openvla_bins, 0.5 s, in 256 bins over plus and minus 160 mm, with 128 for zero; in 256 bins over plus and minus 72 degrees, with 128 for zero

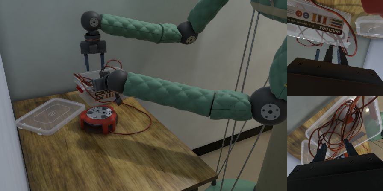R -222 -128 1190, 1 92 40, 98 -8 17, 55. L -199 -53 1119, -53 -2 85, -83 22 -51, 16. Camera 1326, 3 -90 -44

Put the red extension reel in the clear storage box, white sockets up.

133 88 106 119 140 145 129 128 128 128 128 128 128 37
